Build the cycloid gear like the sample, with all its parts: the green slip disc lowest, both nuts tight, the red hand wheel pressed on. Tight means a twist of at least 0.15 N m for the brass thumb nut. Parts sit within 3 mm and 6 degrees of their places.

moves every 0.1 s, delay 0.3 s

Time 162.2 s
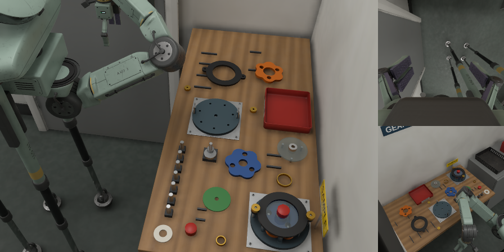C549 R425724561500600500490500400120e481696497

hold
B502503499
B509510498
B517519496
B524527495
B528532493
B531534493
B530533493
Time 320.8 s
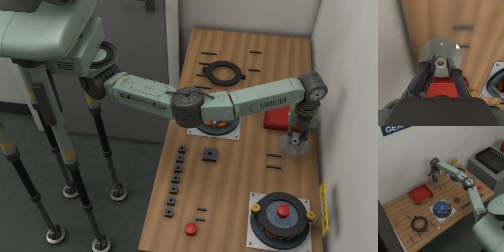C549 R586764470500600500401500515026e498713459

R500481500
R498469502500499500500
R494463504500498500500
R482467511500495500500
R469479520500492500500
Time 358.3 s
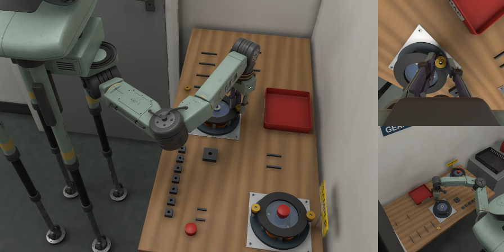C549 R542762508500600499560499420025e484717441

hold
hold
R500500500500513500500
R500500500500534500500
R500500500500548500500
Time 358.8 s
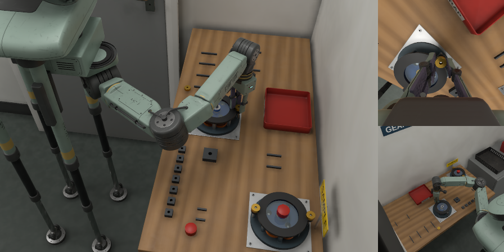C549 R542762508500600499560499420024e484717441

R500500500500554500500
R500500500500554499500
R501500499500553499500
R501500499500555499500
R501500499500554499500
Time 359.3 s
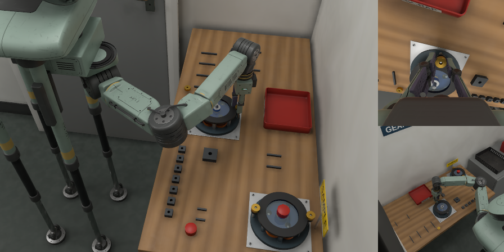C549 R542762508500600499499499400024e483714441

R501500499500555499500
R501500499500554499500
R500500499500555499500
R500500499500554499500
R500500499500554499500
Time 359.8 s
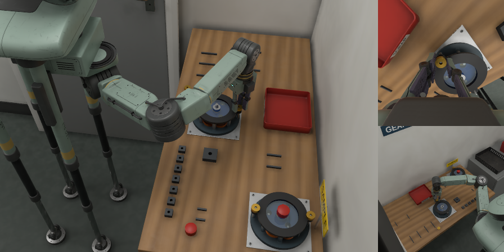C549 R542762509500600499409499458024e481706442

R500500499500555499500e496489502
R500500499499555500500e499497501
R500500499499555500500
R500500499499554500500e501501500
R500500499499555500500e501503499
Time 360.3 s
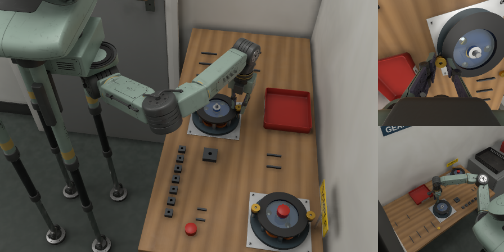C549 R542762509500600500412500547024e479701443

R500500499499555500500
R500500499499553500500e500500500
R500500499499554500500e500502499
R500499499499555500500e500500500
R499499499499555500500e500502499
